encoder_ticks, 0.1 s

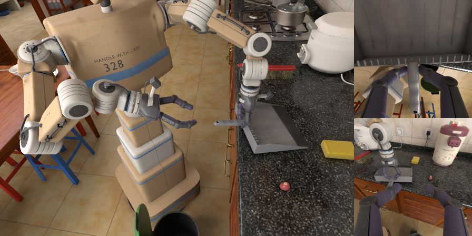R joints 62 21 -39 107 -66 -24 174, 482 6 1135, 46 78 -42, 86 -50 0, 46, tips 0 -31 146, 0 31 147. L joints 110 -19 138 71 60 30 8, 480 250 941, -3 -5 -100, 87 -50 0, 15, tips 0 16 145, 0 -15 146. Torso joints 534. Camera 852 -250 1557, -63 36 -69, 57 81 -10
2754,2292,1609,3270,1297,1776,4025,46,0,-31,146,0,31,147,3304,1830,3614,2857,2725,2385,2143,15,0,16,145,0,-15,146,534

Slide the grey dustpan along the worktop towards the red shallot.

2753,2292,1609,3271,1297,1776,4025,47,0,-31,146,0,31,147,3277,1837,3654,2750,2704,2435,2214,0,0,-12,131,0,24,121,534
